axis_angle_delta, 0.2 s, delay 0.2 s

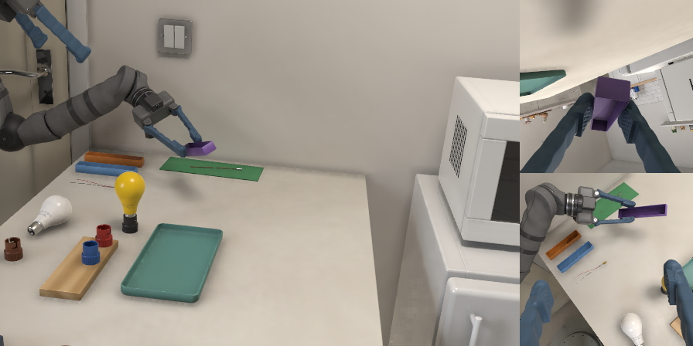R 419 -92 356, 44 52 -73, 75 -66 -3, 124. L 662 71 115, 65 -66 -37, 76 51 41, 29. Camera 743 -1368 597, 6 93 -35, 100 -4 7

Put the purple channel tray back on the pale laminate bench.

left position: 2.7 3.9 -5.2; rotation: -0.03 0.83 0.56 35.6; gripper: 0.0
